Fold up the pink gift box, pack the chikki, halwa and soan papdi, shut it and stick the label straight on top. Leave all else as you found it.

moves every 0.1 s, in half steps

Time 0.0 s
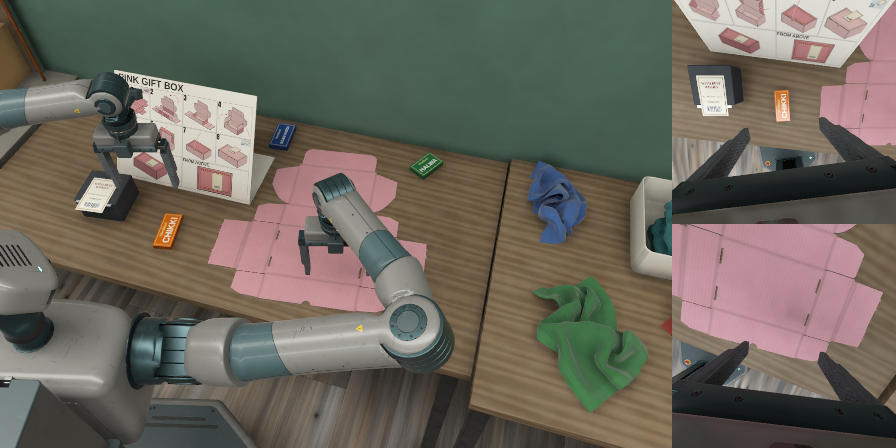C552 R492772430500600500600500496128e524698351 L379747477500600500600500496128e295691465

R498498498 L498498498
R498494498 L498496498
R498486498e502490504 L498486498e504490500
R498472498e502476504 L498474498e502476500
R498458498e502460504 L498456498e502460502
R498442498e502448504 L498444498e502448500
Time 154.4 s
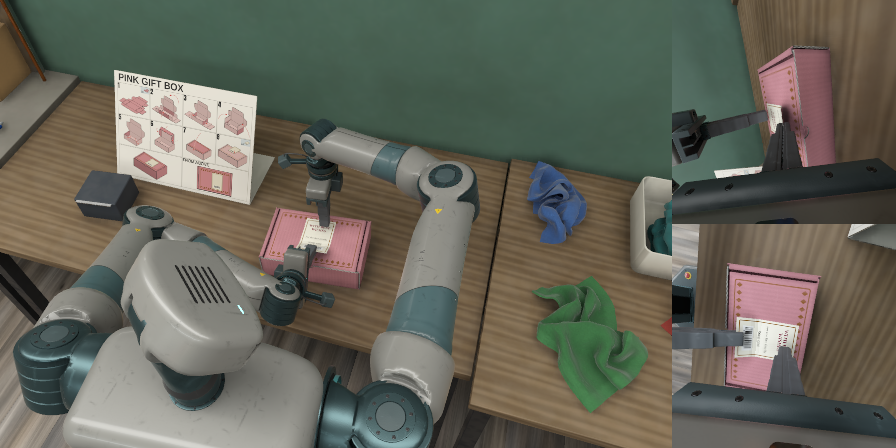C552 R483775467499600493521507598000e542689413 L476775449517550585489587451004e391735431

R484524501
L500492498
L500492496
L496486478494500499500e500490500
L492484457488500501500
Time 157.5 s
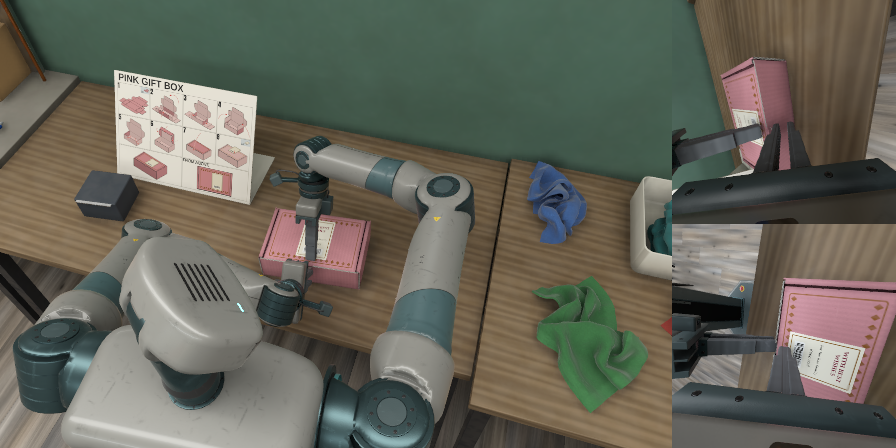C552 R476778443492593463519538591000e542696412 L473785435514571569486570430014e389741428

R546410478 L416454478469500507500
R575416465e581448473 L407454490459500508500e402430521
R599432453e600456461 L405456505451500510500e389404526
R611444448500500500540e609460452 L404458515447500509536e386396518
R615450444498500500540 L399454527447500509500
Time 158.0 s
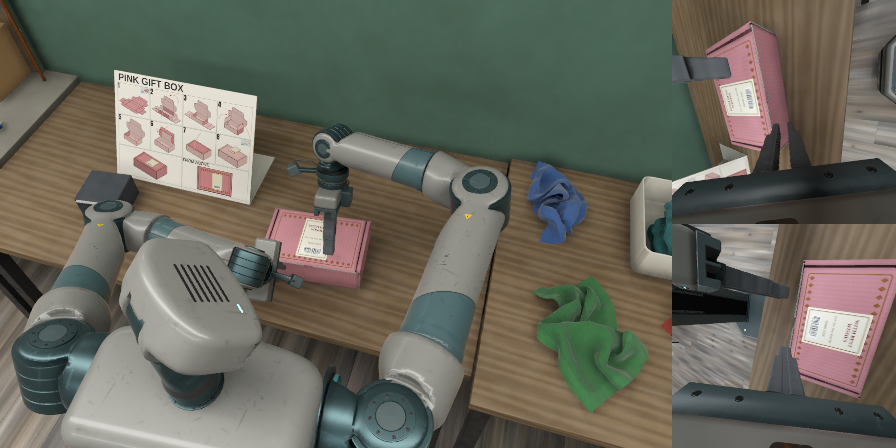C552 R489763437492593464519537591006e558686407 L456777434509587548482549415022e371728432

R618450442498500500540 L390452538449500509500
R618450442498500500514 L383452552453500508500
R611452446e594474434 L380452563455500508500
R582466459e565478452 L379454571459498506500
L385454572461498507500
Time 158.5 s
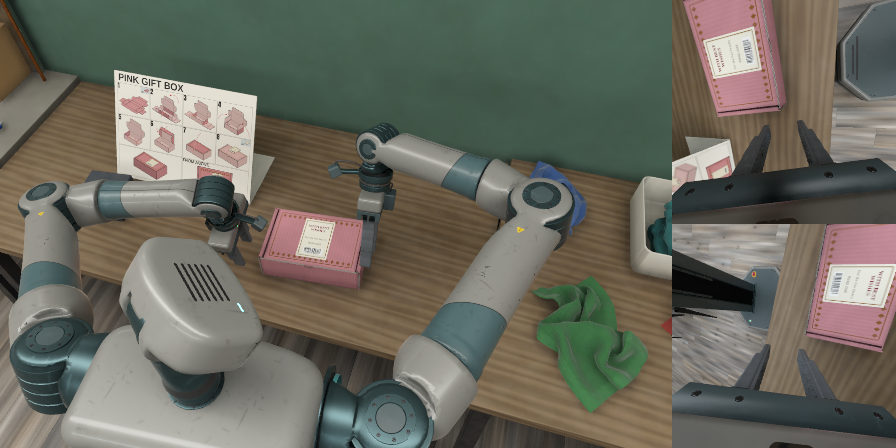C552 R510754426492593464519537591050e578680394 L434769445503598519480519404050e348712429

R519492488 L415466553
L449478530484500503500
L479490510
hold
hold
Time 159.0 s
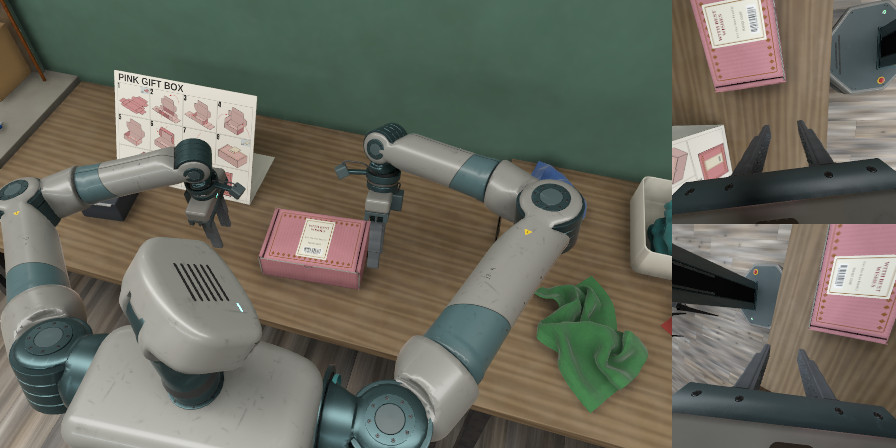C552 R513754425492592463519538591050e579679392 L423765452501600506480506402050e341707426

hold
hold
hold
R498500498 L500500498
hold
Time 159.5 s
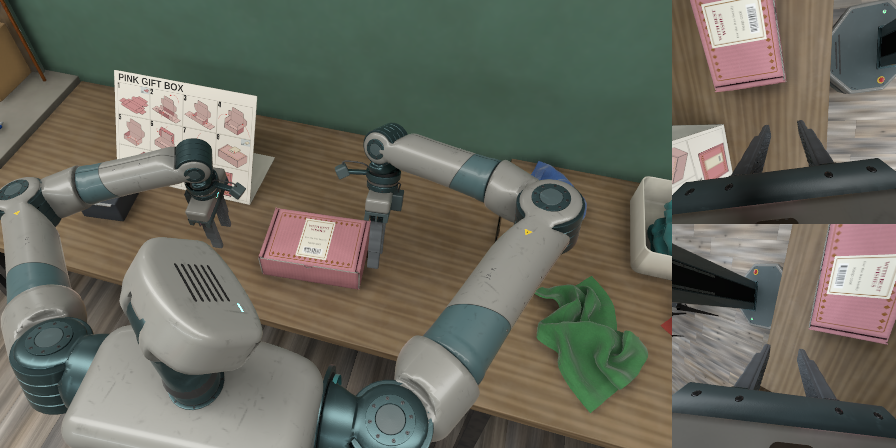C552 R512754425492592463519538590050e579679392 L423765452501600506480506402050e341707426

R498500498
hold
hold
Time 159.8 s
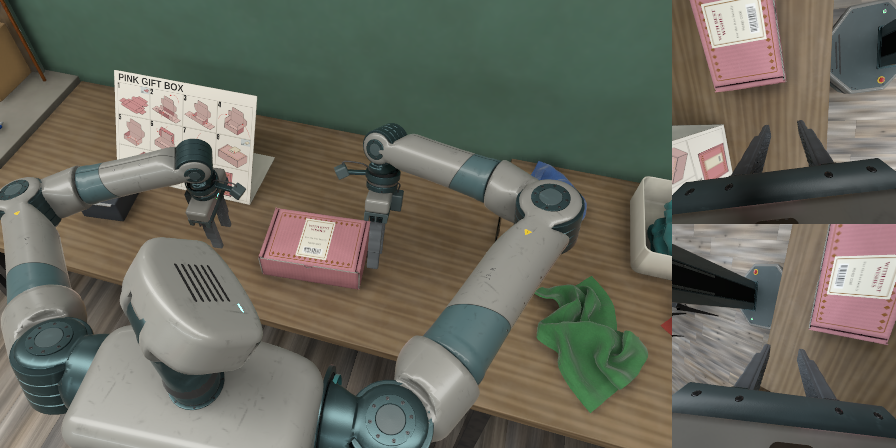C552 R512754425492592463519538590050e579680392 L423765452501600506480507402050e341707426

hold
hold
hold
hold
hold
hold
R500498498
done
